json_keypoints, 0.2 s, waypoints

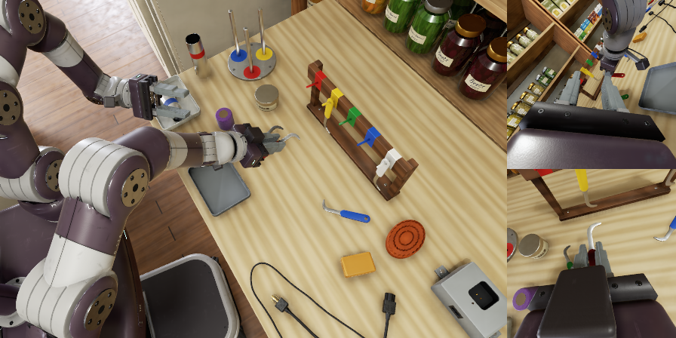R 546 158 92, 78 10 -61, 11 -99 -3, 17. L 370 284 206, 78 -62 1, -31 -40 -86, 40. Camera 398 -247 831, 8 44 -89, 92 -38 -10
{"right": {"points": [452.0, 145.9, 165.8, 544.1, 176.8, 93.0, 548.2, 140.0, 92.0]}, "left": {"points": [276.4, 358.6, 204.9, 361.1, 272.1, 179.6, 379.9, 296.3, 231.6]}}

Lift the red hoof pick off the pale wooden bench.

{"right": {"points": [448.6, 106.9, 160.3, 547.7, 144.2, 102.9, 549.7, 124.9, 97.3]}, "left": {"points": [276.3, 358.5, 205.0, 361.1, 272.0, 179.6, 379.9, 296.3, 231.6]}}
